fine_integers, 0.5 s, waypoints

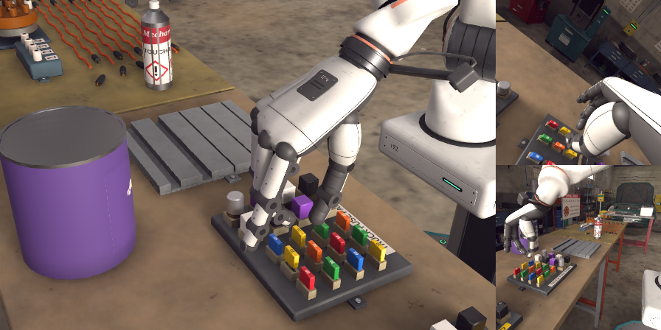R 638 244 92, 6 -1 -100, 100 -1 6, 48, tips 22 38 177, 33 142 179, 9 73 178, -14 57 94, -31 55 85. Base. Camera 1001 733 532, -43 -74 -52, -87 50 2
63785,24439,9159,21960,21766,499,4842,2192,3801,17667,3320,14204,17907,888,7342,17805,-1406,5705,9375,-3061,5506,8476,0,0,0

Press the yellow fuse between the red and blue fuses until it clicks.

63785,24439,8759,21969,21745,526,4317,2128,4385,17666,3411,14632,17754,889,7413,17805,-1402,5726,9357,-2999,5560,8461,-43,-4,0
